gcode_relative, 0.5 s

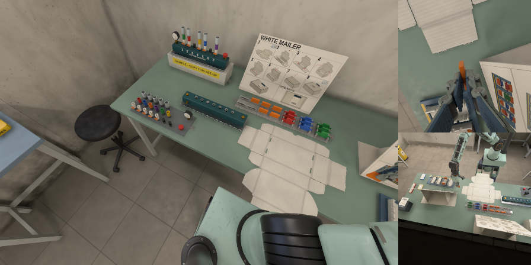R 458 -364 114, -1 0 -100, 100 -4 -1, 7. Base. Camera -21 168 701, 45 25 -86, 48 -88 0

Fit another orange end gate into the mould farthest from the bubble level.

G91 G1 X-36.7 Y-104.4 Z-7.2 A-0.1 B-0.2 C-0.5 S0.0
